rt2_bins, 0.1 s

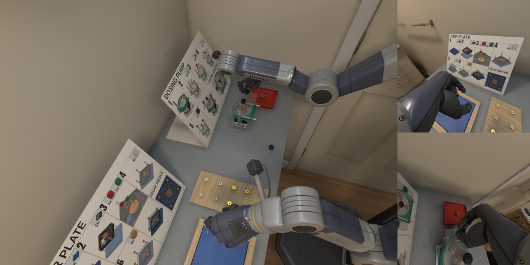R 576 -263 931, 1 -1 -100, -52 -85 0, 7, tips 20 35 124, 24 53 124, 6 61 125, -10 43 56, -22 42 51. L 499 283 1017, 37 -31 -88, -64 -77 0, 15, tips 15 -26 124, 15 -68 125, 6 -43 74, -10 -40 66, -21 -39 59. Base. Camera 422 451 1635, 30 -51 -81, -92 -38 -9

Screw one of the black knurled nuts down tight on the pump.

0 128 128 128 128 128 128 255 126 128 129 128 128 128 128 127 128 128 128 128 128 128 128 127 128 128 128 129 128 215 128 128 128 128 128 128 128 128 128 128 128 128 128 128 128 128 128 128
